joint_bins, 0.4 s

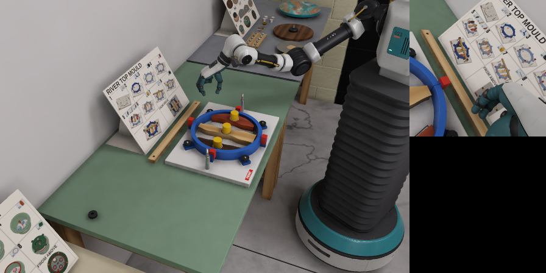R joints 45 28 69 7 -80 22, 598 -507 147, 0 1 -100, 83 -56 0, 42, tips 15 18 124, 23 75 126, 6 75 125, -10 40 66, -21 40 59. Torso joints 371. Base. Camera 1507 513 970, -51 -60 -61, -76 65 -1

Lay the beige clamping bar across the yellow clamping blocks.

128 128 128 128 128 128 112 128 128 128 128 128 128 128 128 128 128 128 128 128 128 128 128 168 156 116
